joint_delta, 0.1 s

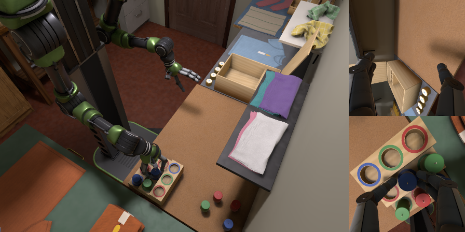R joints 7 -15 113 31 -67 104, 460 -249 901, 26 -16 -95, -53 -85 0, 41, tips 0 -30 145, 12 28 147, -12 29 147. L joints 4 -37 137 2 -82 -4, 376 213 1001, 84 0 -54, -54 0 -84, 126, tips 0 75 145, 12 -75 147, -12 -74 147. Torso joints 737. Base. Camera 757 -571 1909, -31 50 -81, 86 51 -1

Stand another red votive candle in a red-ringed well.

R500509538501451510499t500500500i500500500m500500500 L500500500500500499500t500500500i500500500m500500499
